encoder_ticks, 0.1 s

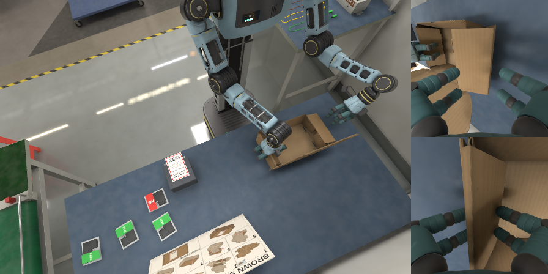R joints 33 -4 -20 60 7 -93 -71, 532 -108 836, -1 -1 -100, -1 100 -1, 32, tips 19 -19 109, 19 29 113, -19 30 114, -19 -19 109. L joints 29 1 15 74 31 -107 -94, 531 192 918, 3 -60 -80, 0 80 -60, 53, tips 19 35 117, 19 -35 118, -19 -35 118, -19 34 117. Torso joints 796. Base. Camera 764 -430 1811, -39 9 -92, 37 93 -7
2428,2000,1817,2729,2133,991,1241,32,19,-19,109,19,29,113,-19,30,114,-19,-19,109,2376,2059,2215,2894,2405,834,975,53,19,35,117,19,-35,118,-19,-35,118,-19,34,117,796,0,0,2048

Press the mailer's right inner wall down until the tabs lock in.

2429,1996,1815,2725,2131,994,1244,48,19,-28,113,19,40,124,-19,41,125,-19,-28,112,2370,2027,2093,2937,2252,846,1054,54,19,35,118,19,-35,118,-19,-35,118,-19,35,117,797,0,0,2048
